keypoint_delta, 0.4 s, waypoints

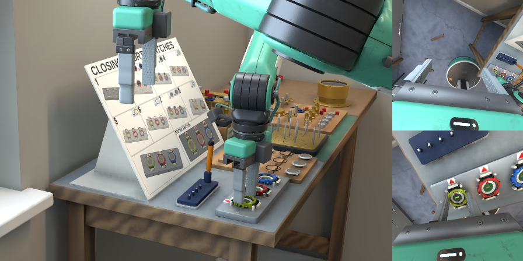R 118 507 1195, 0 100 0, 55 0 83, 38. L -77 236 956, 0 100 0, 19 0 98, 110. Base. Camera 545, 1 30 95, 100 -4 0

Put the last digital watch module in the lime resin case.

R505485526503501500500501502 L500500500500501500500500500 B500500500
